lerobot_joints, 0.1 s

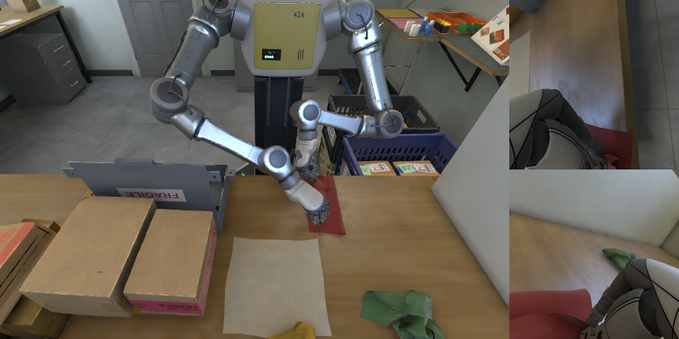R joints 66 31 -96 92 15 -25 81, 624 101 28, 2 28 -96, 71 68 21, 0, tips 17 42 134, 18 59 135, 7 48 69, -11 45 63. L joints 28 27 -66 128 8 -110 22, 442 113 25, 4 58 -81, -70 59 39, 0, tips 18 -44 133, 18 -59 134, 7 -48 68, -11 -46 60. Torso joints 698. Base. Camera 1099 -71 682, -72 -3 -69, -3 100 -1
{"right_j1.pos": 65.7, "right_j2.pos": 30.6, "right_j3.pos": -95.7, "right_j4.pos": 92.0, "right_j5.pos": 15.5, "right_j6.pos": -25.4, "right_j7.pos": 81.0, "right_grip.pos": 0, "right_thumb_x.pos": 17.2, "right_thumb_y.pos": 42.3, "right_thumb_z.pos": 134.2, "right_index_x.pos": 18.0, "right_index_y.pos": 58.5, "right_index_z.pos": 135.1, "right_middle_x.pos": 6.9, "right_middle_y.pos": 48.4, "right_middle_z.pos": 69.2, "right_ring_x.pos": -10.6, "right_ring_y.pos": 45.4, "right_ring_z.pos": 62.5, "left_j1.pos": 27.9, "left_j2.pos": 27.3, "left_j3.pos": -66.2, "left_j4.pos": 127.9, "left_j5.pos": 8.1, "left_j6.pos": -110.2, "left_j7.pos": 22.0, "left_grip.pos": 0, "left_thumb_x.pos": 17.5, "left_thumb_y.pos": -44.1, "left_thumb_z.pos": 133.5, "left_index_x.pos": 17.8, "left_index_y.pos": -59.1, "left_index_z.pos": 134.5, "left_middle_x.pos": 7.3, "left_middle_y.pos": -48.1, "left_middle_z.pos": 67.7, "left_ring_x.pos": -11.2, "left_ring_y.pos": -46.3, "left_ring_z.pos": 60.2, "t1.pos": 698.2, "forward.pos": 0.0, "left.pos": 0.0, "turn_left.pos": 0.0}

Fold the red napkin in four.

{"right_j1.pos": 65.7, "right_j2.pos": 30.6, "right_j3.pos": -95.7, "right_j4.pos": 92.0, "right_j5.pos": 15.5, "right_j6.pos": -25.3, "right_j7.pos": 81.0, "right_grip.pos": 2, "right_thumb_x.pos": 16.2, "right_thumb_y.pos": 36.7, "right_thumb_z.pos": 134.2, "right_index_x.pos": 17.1, "right_index_y.pos": 64.4, "right_index_z.pos": 135.2, "right_middle_x.pos": 6.8, "right_middle_y.pos": 47.6, "right_middle_z.pos": 75.8, "right_ring_x.pos": -10.6, "right_ring_y.pos": 43.8, "right_ring_z.pos": 69.1, "left_j1.pos": 28.0, "left_j2.pos": 27.3, "left_j3.pos": -66.1, "left_j4.pos": 128.1, "left_j5.pos": 8.2, "left_j6.pos": -110.4, "left_j7.pos": 21.9, "left_grip.pos": 0, "left_thumb_x.pos": 17.0, "left_thumb_y.pos": -42.6, "left_thumb_z.pos": 133.0, "left_index_x.pos": 17.3, "left_index_y.pos": -59.7, "left_index_z.pos": 134.0, "left_middle_x.pos": 7.3, "left_middle_y.pos": -47.2, "left_middle_z.pos": 72.2, "left_ring_x.pos": -11.2, "left_ring_y.pos": -44.8, "left_ring_z.pos": 66.2, "t1.pos": 698.2, "forward.pos": -0.1, "left.pos": 0.1, "turn_left.pos": 0.0}
